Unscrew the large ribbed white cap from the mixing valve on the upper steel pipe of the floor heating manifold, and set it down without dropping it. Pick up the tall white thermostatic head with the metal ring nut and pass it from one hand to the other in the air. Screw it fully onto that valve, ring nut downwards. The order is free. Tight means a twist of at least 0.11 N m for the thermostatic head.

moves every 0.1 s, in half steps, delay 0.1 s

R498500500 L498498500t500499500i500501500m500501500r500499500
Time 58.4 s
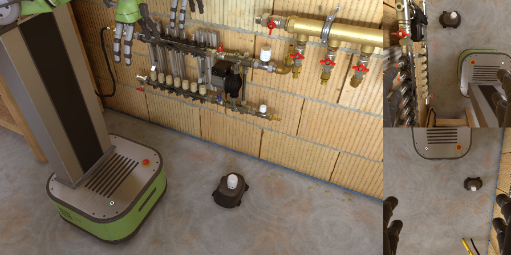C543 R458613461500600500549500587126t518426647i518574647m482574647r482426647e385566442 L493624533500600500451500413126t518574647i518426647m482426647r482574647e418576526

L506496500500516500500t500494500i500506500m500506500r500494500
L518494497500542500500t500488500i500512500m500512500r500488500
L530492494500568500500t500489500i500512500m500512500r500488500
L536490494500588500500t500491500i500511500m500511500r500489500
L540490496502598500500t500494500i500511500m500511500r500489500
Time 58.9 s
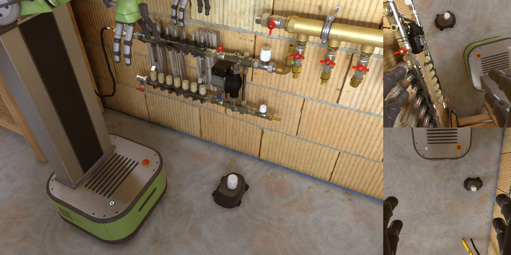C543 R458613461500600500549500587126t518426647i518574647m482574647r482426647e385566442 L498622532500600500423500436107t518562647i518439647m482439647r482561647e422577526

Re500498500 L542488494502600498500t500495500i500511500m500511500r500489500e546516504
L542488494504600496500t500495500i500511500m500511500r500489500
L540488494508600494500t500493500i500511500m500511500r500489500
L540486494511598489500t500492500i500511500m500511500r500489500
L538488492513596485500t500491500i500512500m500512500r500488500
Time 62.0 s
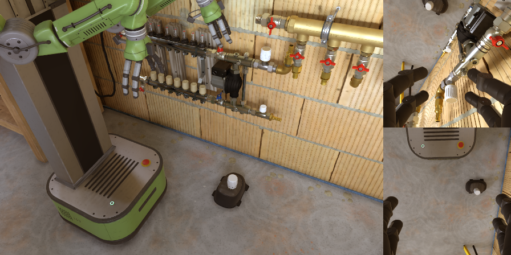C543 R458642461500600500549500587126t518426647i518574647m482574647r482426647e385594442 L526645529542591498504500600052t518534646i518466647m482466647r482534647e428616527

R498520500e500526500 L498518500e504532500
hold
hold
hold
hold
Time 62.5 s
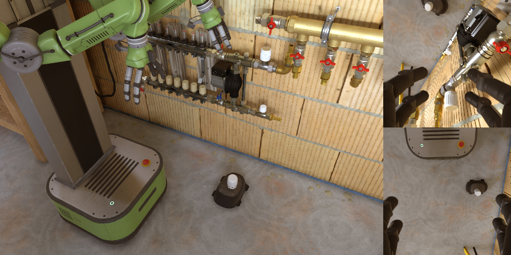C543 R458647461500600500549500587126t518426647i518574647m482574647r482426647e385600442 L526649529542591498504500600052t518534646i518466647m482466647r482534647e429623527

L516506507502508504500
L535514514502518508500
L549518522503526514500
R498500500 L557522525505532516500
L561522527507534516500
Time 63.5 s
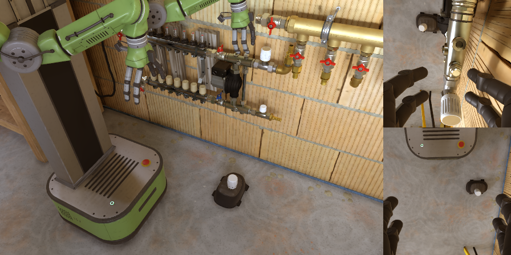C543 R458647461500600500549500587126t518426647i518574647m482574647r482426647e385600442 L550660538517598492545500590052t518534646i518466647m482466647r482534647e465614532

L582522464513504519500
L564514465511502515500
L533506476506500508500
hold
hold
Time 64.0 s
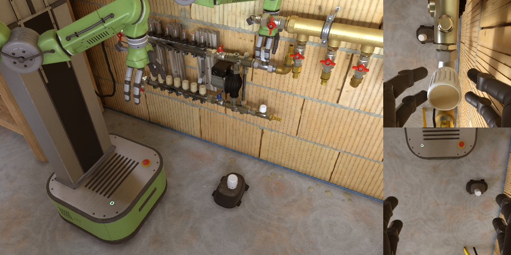C543 R458647461500600500549500587126t518426647i518574647m482574647r482426647e385600442 L569665532499600499550501587052t518534646i518466647m482466647r482534647e492594529

L498496500
L498498500500502498500t500498500i500503500m500503500r500497500
L494496500502516498500t500492500i500509500m500509500r500491500
L490492503502534500500t500488500i500512500m500512500r500488500
L492492502500566500500t500488500i500513500m500513500r500487500
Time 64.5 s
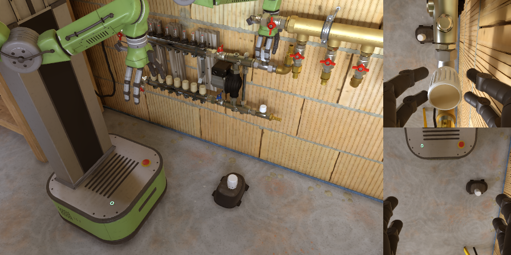C543 R458647461500600500549500587126t518426647i518574647m482574647r482426647e385600442 L568665532500600500554500584047t518532646i518469647m482469647r482531647e491596529

L494496502500594500500t500488500i500513500m500513500r500487500
L496500500500608500500t500497499i500505498m500505498r500495498
L496498500500596500500t500492496i500515493m500516493r500485493
L496498502500520500500t500484491i500528485m500527485r500472485
L498496502500438500500t500477488i500535480m500534481r500464480
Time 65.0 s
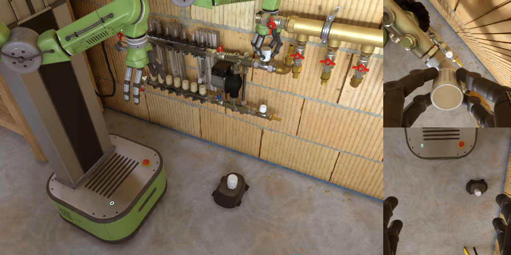C543 R458647461500600500549500587126t518426647i518574647m482574647r482426647e385600442 L567664532500600500598500522021t519518645i518481646m482482646r482519646e490597529

L498494502500398500500i500533482r500466481
L498494504502388500500t499479490
L498494504502386500500
L498494504500386498500r500467482
L498494504500386498500
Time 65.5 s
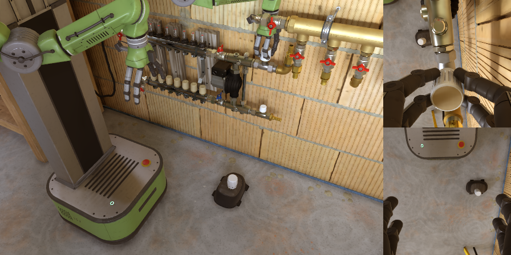C543 R458647461500600500549500587126t518426647i518574647m482574647r482426647e385600442 L567665532500600500553500584016t520516644i518483645m482483645r482517645e490596529

L498494504500386500500
L498494504500386500500e502498500
L498494504500386500500
L498494504500386500500
L498494504500386500500
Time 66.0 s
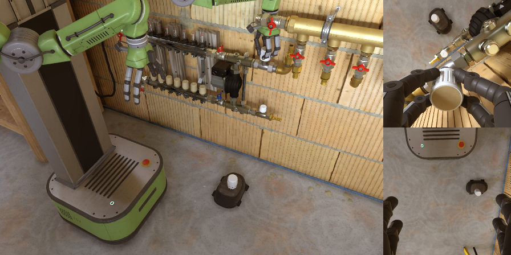C543 R458647461500600500549500587126t518426647i518574647m482574647r482426647e385600442 L567665532500600500456500590016t520515644i518483645m482483645r482516645e490596529

L498494504500386500500
L498494504500386500500
L498494504500386498500
L498494504500386498500
L498494504500388498500
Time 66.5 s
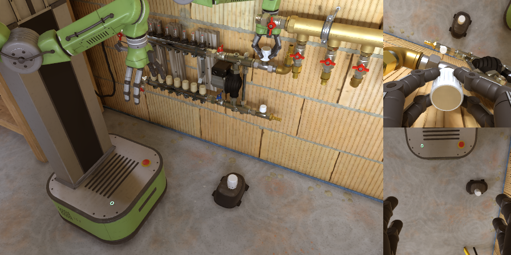C543 R458647461500600500549500587126t518426647i518574647m482574647r482426647e385600442 L567665532500600500400500508016t520515644i518483645m482483645r482516645e490594529

L498494504500386500500
L498494504498386498500
L498494504500386498500
L498494504500386498500
L498494504500386498500
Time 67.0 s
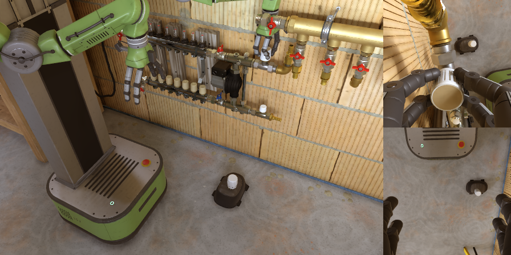C543 R458647461500600500549500587126t518426647i518574647m482574647r482426647e385600442 L567665532499600500441500419016t520516644i518483645m482484645r482517645e491592529

L498494504500386498500t498480490i501533482m501532483r501467482
L498494504500386498500i501533482m501532483r501467482
L498494502500386498500i501533482m501531483r501467482
L498494502500394498500i501532482m501531483r501467482
L498494502500432498500i502532482m502531483r502467482
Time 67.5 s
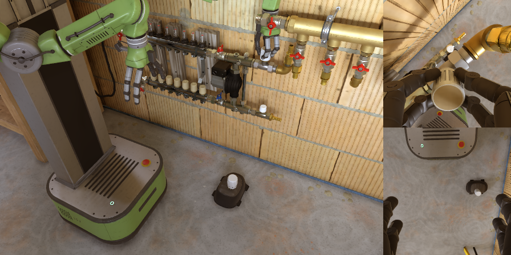C543 R458647461500600500549500587126t518426647i518574647m482574647r482426647e385600442 L567664532500600500538500408016t520516644i518484645m482484645r482517645e491589529

Li502532482m502531483r502467482
Li502532482m502531483r502467482
Li502532482m502531483r502467482
Lt499484493i501525488m501524489r501474488
Lt499494498i501509497m501509497r501490497
Lt500501500i500499500m500499500r500501500
Lt500501500m500499500
Lt500501500i500498500m500499500r500501500
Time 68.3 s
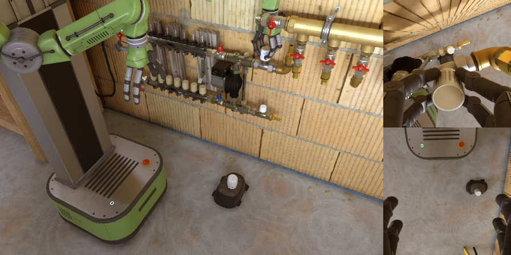C543 R458647461500600500549500587126t518426647i518574647m482574647r482426647e385600442 L567664532500600500563500422018t520518645i518483645m482483645r482519646e491588529

L498496502502498500500t500501500i500498500m500498500r500501500
Lt499506500i500493500m500493500r500505500
Lt499511500i500490500m500489500r500508500
Lt498511501i500491501m500491501r500509500
Lt499505501
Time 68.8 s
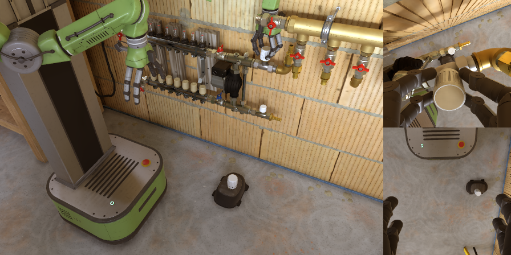C543 R458647461500600500549500587126t518426647i518574647m482574647r482426647e385600442 L567664532500600500564500423032t519524645i518476645m482476645r482525646e491588529

L498498498500506500500r500502501
L498498498500538500500
L498498498500574500500
L498496500500590500500r500499500
L496498500500594500500
